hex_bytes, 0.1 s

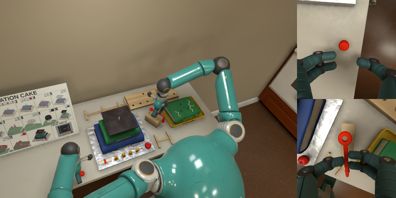R 161 1019 765, 0 100 1, 53 -1 84, 5, tips 0 -12 129, 12 10 130, -12 10 130. L -229 1095 426, 0 100 -1, 41 -1 -91, 38, tips 0 28 129, 12 -27 131, -12 -27 130. Base. Camera 1133, 8 76 65, 99 -11 0

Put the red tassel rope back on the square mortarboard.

8407997457FF802757FC3800800800800800800800800800800800800800800800B36800800800800800800800800800800800800
